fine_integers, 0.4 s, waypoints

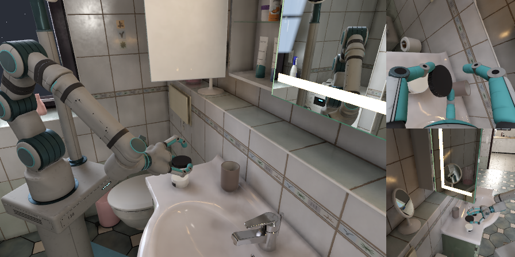R 443 262 1001, 30 90 -32, 87 -12 47, 80, tips 0 -53 179, 37 22 177, -46 27 179. Camera 816 -493 1500, -36 84 -41, 92 38 -2
44308,26173,100121,-14360,-17529,-15121,7997,0,-5277,17900,3742,2187,17706,-4599,2683,17901

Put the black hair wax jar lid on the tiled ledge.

48865,24114,108390,-14344,-17548,-15110,6464,0,-4624,17769,3831,2186,17705,-4049,1935,17701
